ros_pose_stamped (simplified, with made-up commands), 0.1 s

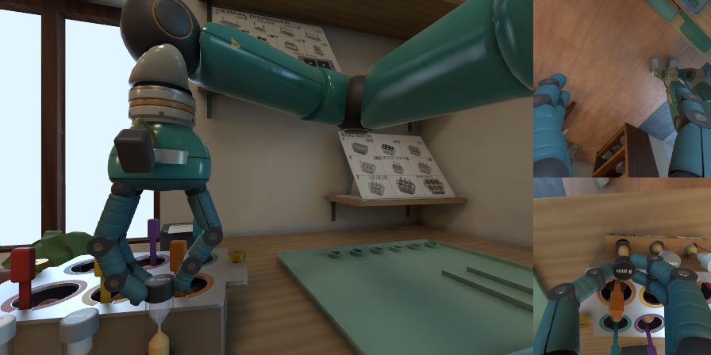R 390 -150 131, 1 0 -100, 52 85 1, 19, tips 0 -18 145, 12 18 146, -12 18 146. L 246 470 243, 0 0 -100, 0 -100 0, 126, tips 0 75 145, 12 -74 147, -12 -74 147. Base. Head -46 0. Camera 167 -65 229, 70 -72 0, -72 -70 0
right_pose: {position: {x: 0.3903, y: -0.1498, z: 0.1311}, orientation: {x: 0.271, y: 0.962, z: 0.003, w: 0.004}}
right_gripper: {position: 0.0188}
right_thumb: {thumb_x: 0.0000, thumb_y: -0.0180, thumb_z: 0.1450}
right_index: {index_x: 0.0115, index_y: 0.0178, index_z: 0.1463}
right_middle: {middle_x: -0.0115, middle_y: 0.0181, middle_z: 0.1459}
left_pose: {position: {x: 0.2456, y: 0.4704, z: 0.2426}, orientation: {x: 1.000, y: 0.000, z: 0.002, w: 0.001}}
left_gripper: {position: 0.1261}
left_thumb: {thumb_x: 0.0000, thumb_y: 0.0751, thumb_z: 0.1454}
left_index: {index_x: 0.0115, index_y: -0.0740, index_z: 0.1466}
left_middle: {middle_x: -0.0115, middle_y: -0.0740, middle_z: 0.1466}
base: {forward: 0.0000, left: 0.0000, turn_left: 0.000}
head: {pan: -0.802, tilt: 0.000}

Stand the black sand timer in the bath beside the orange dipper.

right_pose: {position: {x: 0.3904, y: -0.1500, z: 0.1292}, orientation: {x: 0.272, y: 0.962, z: 0.002, w: 0.003}}
right_gripper: {position: 0.0039}
right_thumb: {thumb_x: 0.0000, thumb_y: -0.0064, thumb_z: 0.1409}
right_index: {index_x: 0.0115, index_y: 0.0082, index_z: 0.1433}
right_middle: {middle_x: -0.0115, middle_y: 0.0094, middle_z: 0.1431}
left_pose: {position: {x: 0.2456, y: 0.4704, z: 0.2424}, orientation: {x: 1.000, y: 0.000, z: 0.002, w: 0.001}}
